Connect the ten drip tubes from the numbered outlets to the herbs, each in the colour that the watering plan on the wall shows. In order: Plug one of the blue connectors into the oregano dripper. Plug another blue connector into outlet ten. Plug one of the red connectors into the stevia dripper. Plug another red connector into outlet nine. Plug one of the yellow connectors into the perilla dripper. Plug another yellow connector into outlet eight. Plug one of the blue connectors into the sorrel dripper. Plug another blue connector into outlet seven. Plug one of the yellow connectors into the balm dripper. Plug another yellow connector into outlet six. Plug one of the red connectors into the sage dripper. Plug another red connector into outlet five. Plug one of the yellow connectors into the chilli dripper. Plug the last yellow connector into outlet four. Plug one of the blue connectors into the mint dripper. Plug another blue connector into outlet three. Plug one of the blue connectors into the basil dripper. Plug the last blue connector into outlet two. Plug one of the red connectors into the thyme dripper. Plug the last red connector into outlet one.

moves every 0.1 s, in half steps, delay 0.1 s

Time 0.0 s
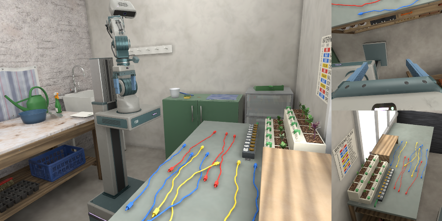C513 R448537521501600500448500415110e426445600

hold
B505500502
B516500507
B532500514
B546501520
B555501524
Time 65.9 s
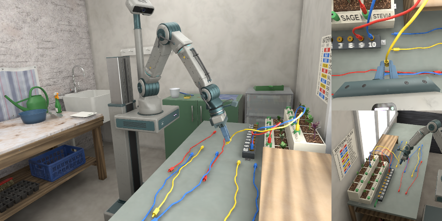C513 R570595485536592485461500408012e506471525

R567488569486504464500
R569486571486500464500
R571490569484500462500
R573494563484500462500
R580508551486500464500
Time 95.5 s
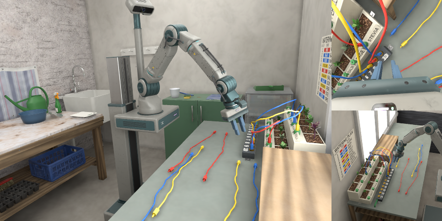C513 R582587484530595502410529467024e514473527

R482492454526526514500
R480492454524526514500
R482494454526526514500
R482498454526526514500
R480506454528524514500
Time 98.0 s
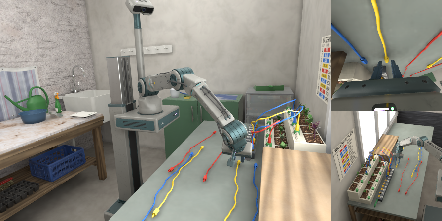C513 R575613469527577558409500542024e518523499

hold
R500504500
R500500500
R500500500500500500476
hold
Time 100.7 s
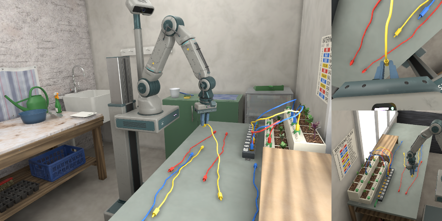C513 R550592539496599513406500466013e512459551

R547498598480468490500
R547498598480470488500
R547498598482470486500
R547498600482470486500
R549500600482470486500
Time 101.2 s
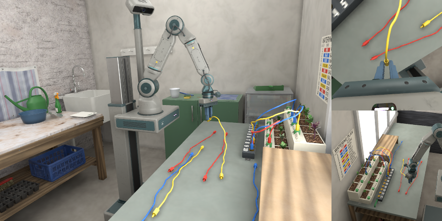C513 R562592565505600494419500441013e516456573

R549500602482472484500
R553498600482480482500
R559494587482490482500
R576486545482496482500
R590476497482498480500
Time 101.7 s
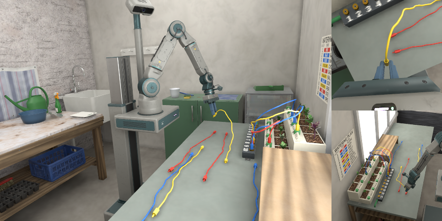C513 R577591589521596480430500428013e518459600

R590470451484500480500
R581470425484500480500
R577470411482500480500
R577470409482500480500
R577474409482500480500
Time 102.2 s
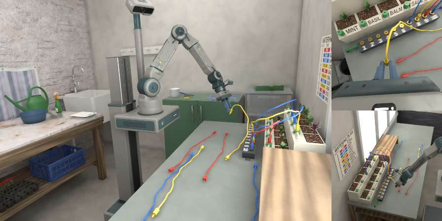C513 R598583574536587465430500428013e522464609

R577480407480500480500
R579488409480500480500
R583494413482500480500
R583504413484500482500
R581514415484500484500
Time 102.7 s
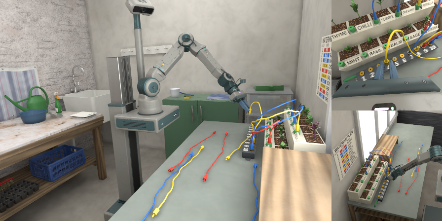C513 R619579551550573452430500428013e533476615

R575532423488500486500
R565546433492500490500
R546550450
R528544468498500498500
R512528484
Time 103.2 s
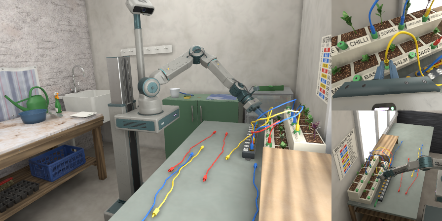C513 R636588535555564447431500428013e549497613

hold
hold
hold
hold
R502504502
R504506506
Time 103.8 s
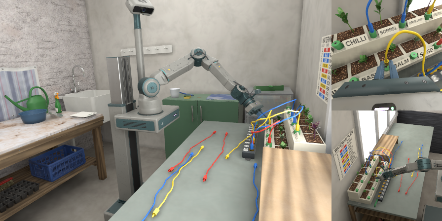C513 R637591534556564447431500428013e552500613

R504512506
R502516502
R500520498
R498524498500500502500
R500530500502500502500
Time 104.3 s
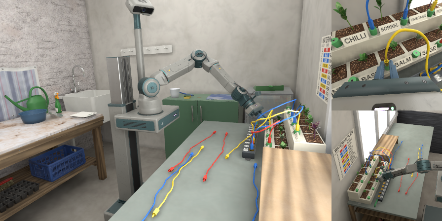C513 R638594535556564447431500428013e553503614

R500534500504500504500
R500530500
hold
R498512500502500502500
R498504500500500502500
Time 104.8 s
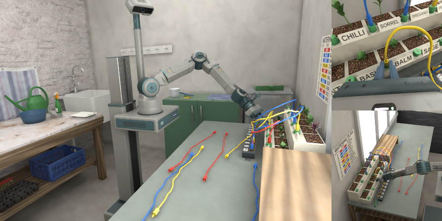C513 R638596535556564447431501428013e554506614

R498500500500500502500
R498498500
R498496500500500500500
hold
hold
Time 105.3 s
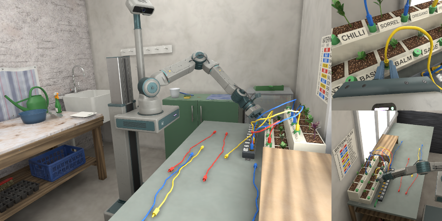C513 R638596535556564447431500428013e554506615

R498498500
R498500500500500500511
hold
hold
R500500500
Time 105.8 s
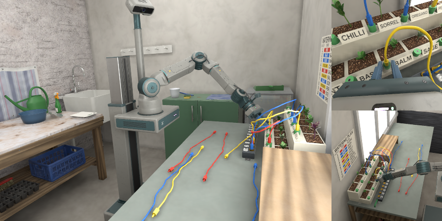C513 R637596535556564447431500428024e554506615

R498498502
R484476514
R468454530502498502500
R454444546506490510500
R448454550510482520500
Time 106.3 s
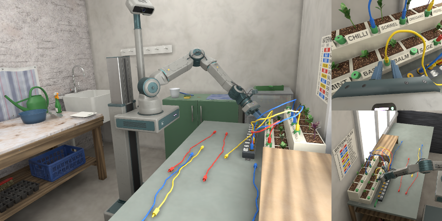C513 R633590539556565448432500427024e550501617

R448466548510476526500
R452476546510474528500
R454482546508474530500e455410384
R454484542504476532500e457428382
R450488530500474532500e463448394
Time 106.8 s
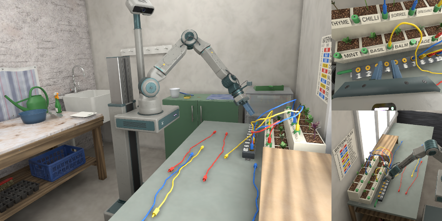C513 R620583551547580464449492414024e537474599

R444496517498474532500e467464410
R446502495498474530500e477476420
R450506474496474530500
R458512458494474530500
R464514452494474530500
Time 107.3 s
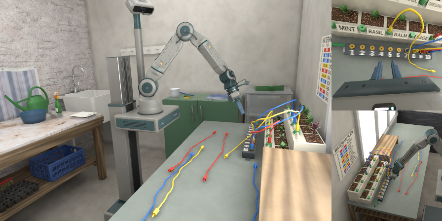C513 R607583551531590471474479406024e530465577

R470514450494472528500
R472514450494472528500
R472514450494472526500
R472516450496472526500
R470514450496470526500
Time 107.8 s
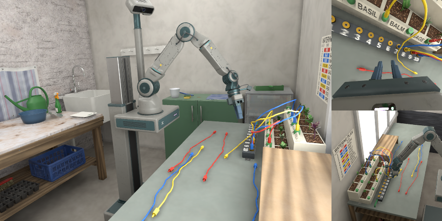C513 R599587538515595472504471404024e530467563

R472514452498470526500
R472514452498470526500
R472514450498472526500
R472512450498472526500
R472514452498472528500
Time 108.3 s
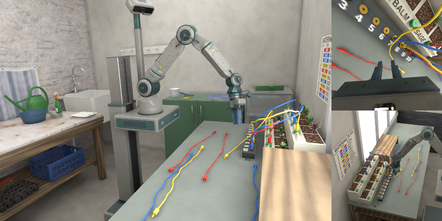C513 R591590525500596472535474410024e530470552

R472514452498472528500
R470514450498474528500
R470512448496474528500
R470514448494474530500
R470514450492476530500
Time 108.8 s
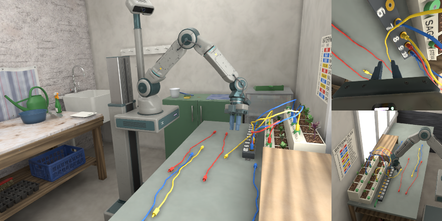C513 R583594513483593468562485423024e532476544

R470516448490476528500
R470518448488474526500e516526488
R470522448486474526500
R470532448484476524500
R470542452484476522500
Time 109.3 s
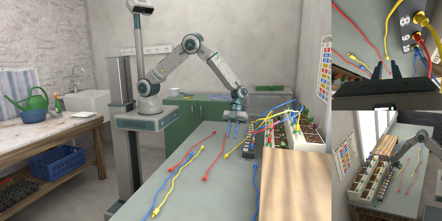C513 R575599499469583454580497440024e536483540

R476550464488482514500
R486550478492490506500
R494532490
hold
hold
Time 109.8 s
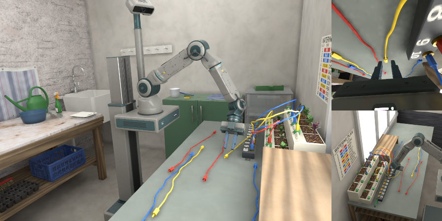C513 R571609492467577445586500449024e543491540

hold
R490504484500502500500
R478510470500504500500
R476518468
R484524478
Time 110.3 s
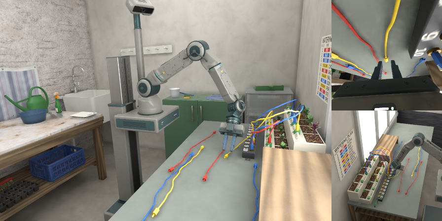C513 R568611488466577445585500447024e542492538

R494524490
R498520496
R500510500
hold
hold
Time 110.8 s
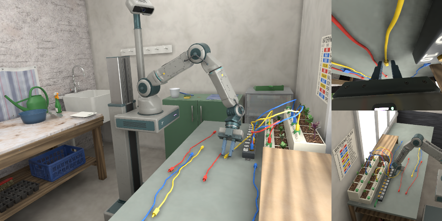C513 R566615486466577445585500447024e543495536

R498500500500500500476
hold
R500500500
hold
hold
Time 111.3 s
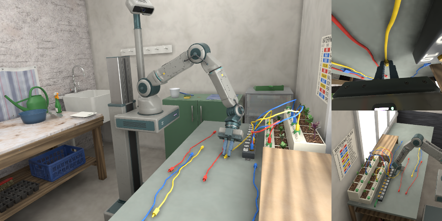C513 R566615486466577445585500447013e543495536

hold
hold
hold
hold
hold
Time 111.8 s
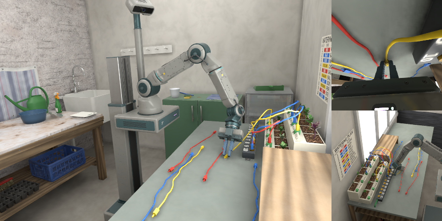C513 R566615486466577445585500447013e543495537

hold
hold
hold
hold
hold
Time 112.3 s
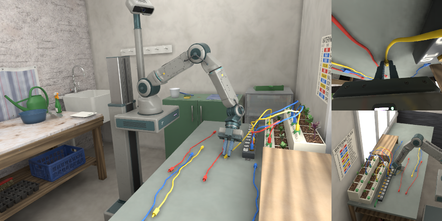C513 R566615486466577445585500447013e543495537

hold
hold
hold
R502470502504504496500
R504444504508508492500
R510436512514512484500
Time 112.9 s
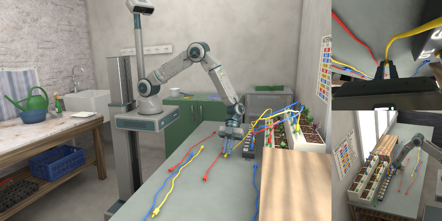C513 R567611487467578447584499446013e542494536

R516452520520516476500
R522464524520520472500
R524472528518520470500
R528478532514520468500
R530482536512518466500
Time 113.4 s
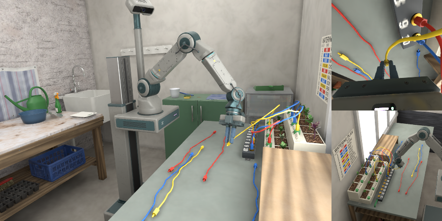C513 R572601492480591464573490433013e530481534

R528488536510520466500
R528492534508520466500
R528492534508522468500
R528492534508522468500
R528492534508522468500
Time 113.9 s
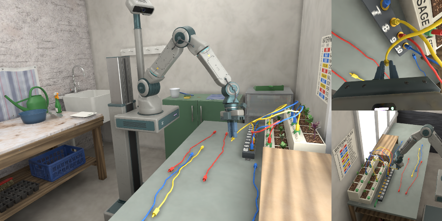C513 R579598501502596472554475420013e525475536

R528492534508524470500
R530490536510524470500
R530492536512524470500
R528492534514524472500
R528492534516524472500
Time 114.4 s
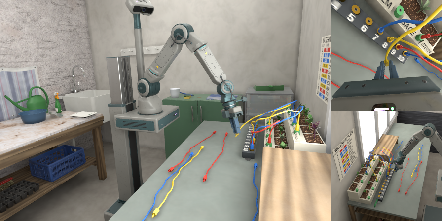C513 R587596510524594477528471408013e523470542

R528492536518522472500
R528490536518522472500
R528492536518520470500
R530492536518518470500
R532494534518518470500
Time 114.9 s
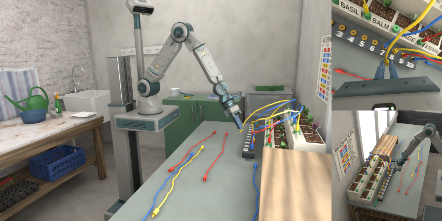C513 R595594519544589485502482402012e523468546

R534496532516518468500
R536502532514516466500e532512530
R538506530512516466500
R542512524508516466500
R544520514504518466500
